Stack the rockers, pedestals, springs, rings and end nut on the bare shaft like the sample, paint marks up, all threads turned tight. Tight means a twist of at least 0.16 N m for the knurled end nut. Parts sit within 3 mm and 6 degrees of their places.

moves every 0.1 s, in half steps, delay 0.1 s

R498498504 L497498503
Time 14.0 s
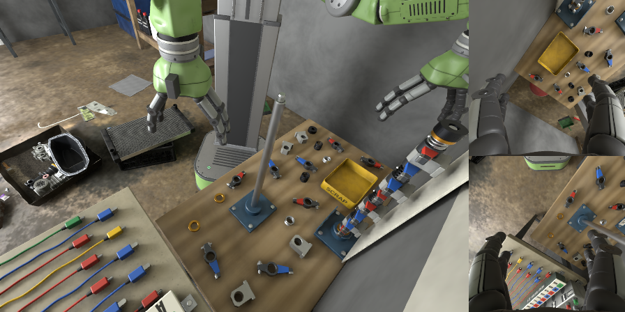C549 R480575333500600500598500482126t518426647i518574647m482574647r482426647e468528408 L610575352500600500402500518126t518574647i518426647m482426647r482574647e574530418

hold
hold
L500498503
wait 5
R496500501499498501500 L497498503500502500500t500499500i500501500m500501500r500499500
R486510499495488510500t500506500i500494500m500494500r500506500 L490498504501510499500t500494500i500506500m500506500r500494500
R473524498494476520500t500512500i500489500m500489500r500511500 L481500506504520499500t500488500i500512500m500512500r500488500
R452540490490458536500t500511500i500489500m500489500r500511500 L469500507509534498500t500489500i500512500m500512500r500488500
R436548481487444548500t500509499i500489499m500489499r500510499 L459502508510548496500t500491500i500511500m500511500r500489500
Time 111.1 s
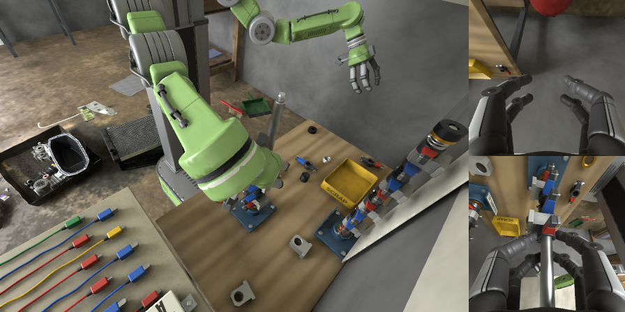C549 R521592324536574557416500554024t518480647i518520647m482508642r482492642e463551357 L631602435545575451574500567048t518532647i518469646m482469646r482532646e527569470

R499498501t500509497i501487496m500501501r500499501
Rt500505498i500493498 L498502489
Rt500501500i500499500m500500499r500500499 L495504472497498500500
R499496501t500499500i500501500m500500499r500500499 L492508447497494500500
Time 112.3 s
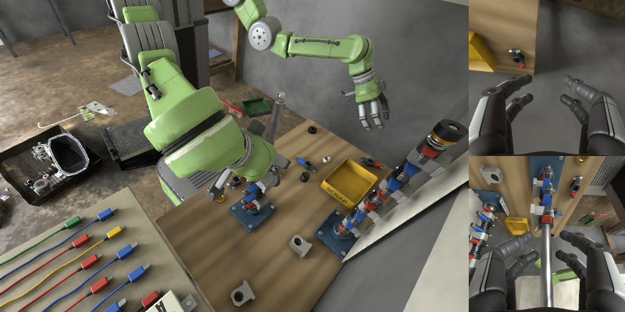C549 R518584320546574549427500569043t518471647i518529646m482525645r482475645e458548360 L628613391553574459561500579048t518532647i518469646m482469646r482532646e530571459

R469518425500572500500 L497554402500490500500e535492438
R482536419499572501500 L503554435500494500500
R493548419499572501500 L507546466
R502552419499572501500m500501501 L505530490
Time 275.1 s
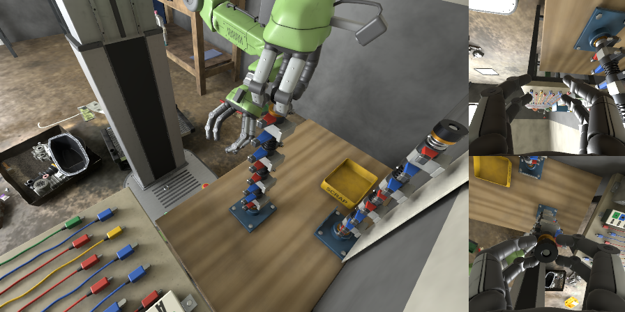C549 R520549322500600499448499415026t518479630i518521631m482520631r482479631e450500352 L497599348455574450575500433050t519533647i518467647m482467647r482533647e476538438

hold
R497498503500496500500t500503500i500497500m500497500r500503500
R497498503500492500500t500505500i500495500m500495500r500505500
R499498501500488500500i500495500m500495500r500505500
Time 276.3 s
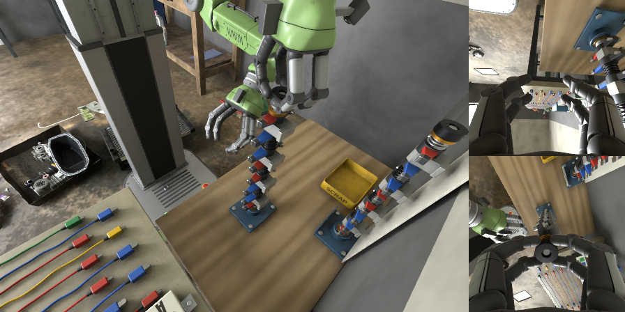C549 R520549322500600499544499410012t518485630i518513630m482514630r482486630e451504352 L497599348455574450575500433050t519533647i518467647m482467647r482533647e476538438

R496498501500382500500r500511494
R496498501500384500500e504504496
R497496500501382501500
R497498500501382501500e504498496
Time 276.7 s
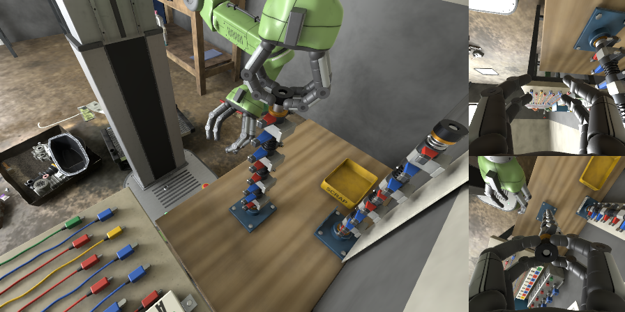C549 R520549322500600499596500473012t518485630i518512630m482514630r482487630e451508352 L497599348455574450575500433050t519533647i518467647m482467647r482533647e476537438

R497498500500382500500e500500497
R496498498500384500500e500498497
R496498498500384500500e501498499
R496498498500384500500e501496499 Le500508500
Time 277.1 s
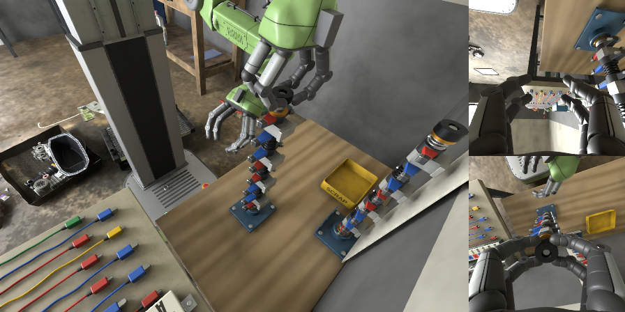C549 R520549322500600500578500563012t518485630i518512630m482514630r482487630e451507352 L497599348455574450575500433050t519533647i518467647m482467647r482533647e477537437

R496498498500382500500
R496498498500382500500e504500496
R496498498500382500500i500491494m500489494r500510494e503496497
R496498498500384500500e503494497
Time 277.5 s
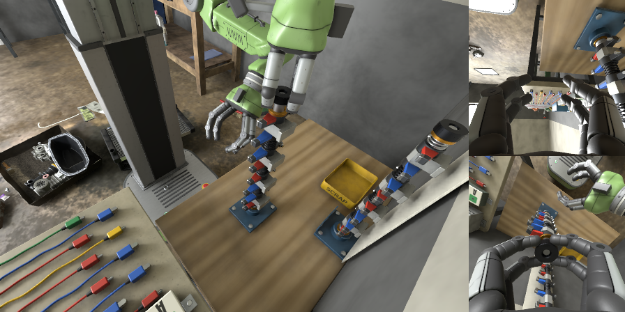C549 R520549322500600501504499600012t518485630i518512630m482514630r482487630e451507351 L497599348455574450575500433050t519533647i518467647m482467647r482533647e476537438

R497498500500384500500e503498497
R497496500500382500500e504498499
R497496500500382500500e503498497
R497498500499382499500e501498499
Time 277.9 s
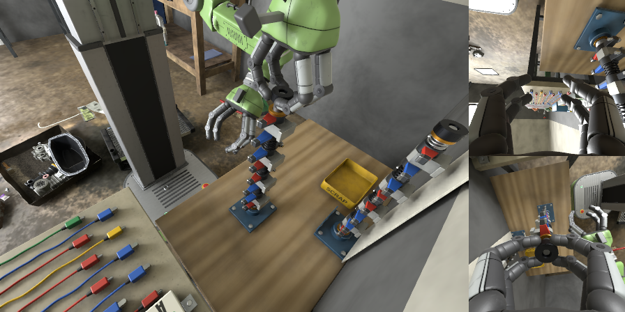C549 R520549322500600501436499577012t518485629i518512630m482514630r482487630e452507351 L497599348455574450575500433050t519533647i518467647m482467647r482533647e476537438

R497498500499384499500
R497496500500384500500
R497496500500386500500
R497498500499402499500
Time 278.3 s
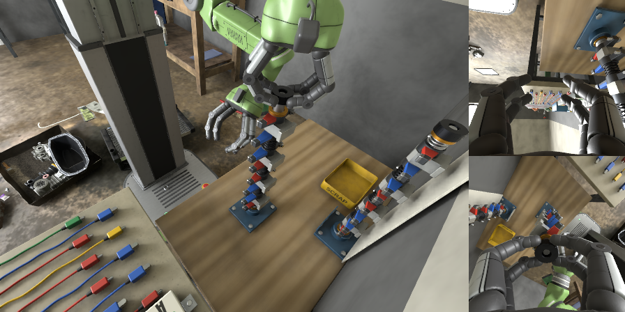C549 R520549322499600500400499494012t518485629i518512630m482514630r482487630e452509351 L497599348455574450575500433050t519533647i518467647m482467647r482533647e476537438

R497498500499422499500
R497498500500456500500
R497498500500484500500
hold
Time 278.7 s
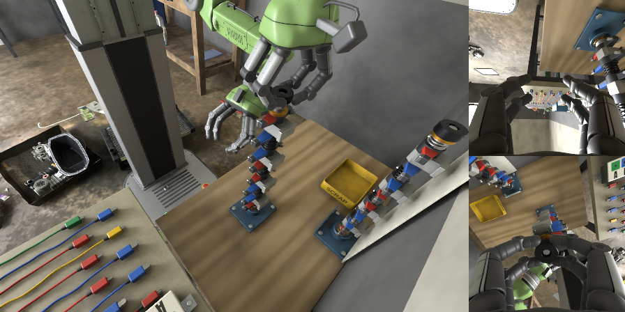C549 R520549322499600500409500459012t518485629i518512630m482514630r482487630e453511351 L497599348455574450575500433050t519533647i518467647m482467647r482533647e476537438

hold
R497498500500504500500t500505498i500493496m500491496r500508496
R497498500500514500500t500502499i500497499m500497499r500503499
R499498501500540500500t500499500i500501500m500501500r500499500
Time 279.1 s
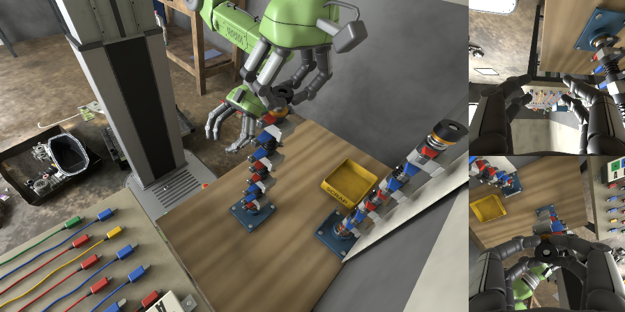C549 R520549322499600500407499462012t518484630i518512630m482514630r482486630e453511351 L497599348455574450575500433050t519533647i518467647m482467647r482533647e476537438

R499498501500568500500t500498500r500499500
R497498500500594500500t500497500i500502500m500502500r500498500
R497498500500612500500t500497500i500503500m500503500r500497500
R497498500500618500500t500496500i500507500m500505500r500494500
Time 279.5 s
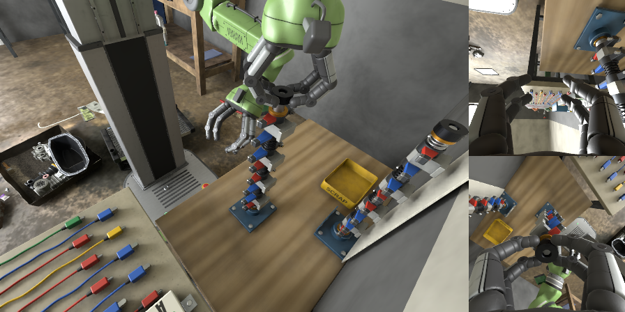C549 R520549322499600500401499513016t518482630i518514631m482516630r482485631e452509351 L497599348455574450575500433050t519533647i518467647m482467647r482533647e476537437

R499498501500618500500i500507500m500505500r500494500
R497498503500618500500t500498501m500503500
R497498503500620500500r500498500
R497500500500620500500
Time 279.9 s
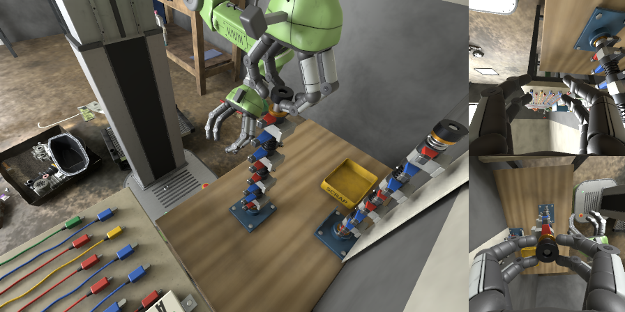C549 R520549322500600501454499589026t518479630i518521631m482521630r482479631e451502352 L497599348455574450575500433050t519533647i518467647m482467647r482533647e476537438

R497498500500620500500e499490501
R497498500500620500500e499502501
R499498501500618500500
R499498501500620500500e501500499 Le501498499
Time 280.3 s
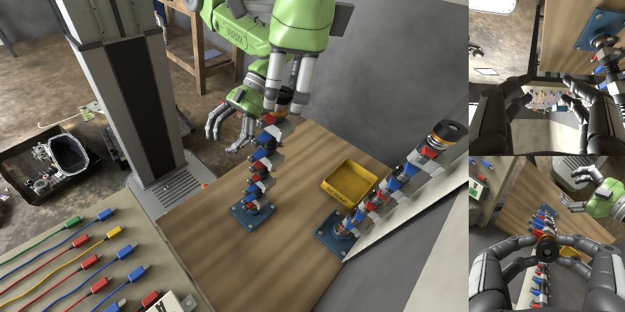C549 R520549322500600501528499596027t518479631i518521631m482521630r482479631e450501352 L497599348455574450575500433050t519533647i518467647m482467647r482533647e476538438

R497498503500620500500e501504501
R496500501500620500500e500502500
R497498500500620500500e500498500
R499500501500618500500e500502500
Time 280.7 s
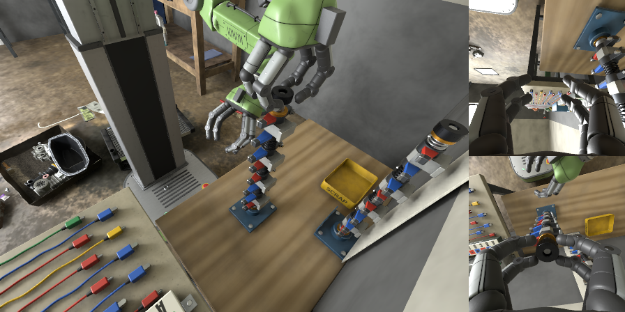C549 R520549322500600500595500531027t518479631i518521631m482521630r482479631e450500352 L497599348455574450575500433050t519533647i518467647m482467647r482533647e477537438

R499500501500618500500e500500500
R499498501500620500500e500498500
R497498500500620500500e500502500
R496498501500620500500e500504500
